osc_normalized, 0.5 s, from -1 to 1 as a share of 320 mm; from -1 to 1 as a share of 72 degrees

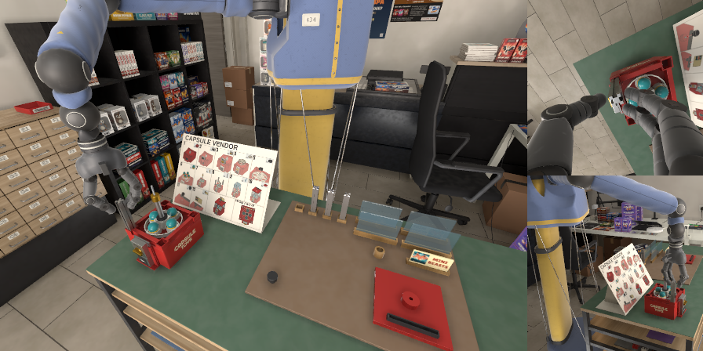R 715 -653 210, 2 1 -100, -63 77 -1, 28, tips 0 -26 177, 15 25 178, -15 24 177. Base. Camera 1244 -208 650, -84 -4 -55, -3 100 -2

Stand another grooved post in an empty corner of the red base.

[-0.028, 0.079, 0.203, -0.003, 0.002, 0.014, 0.62, 0.000, 0.000, 0.000, 0.000, 0.000, 0.000, 0.000, 0.000, 0.000, 0.000, 0.000, 0.000]
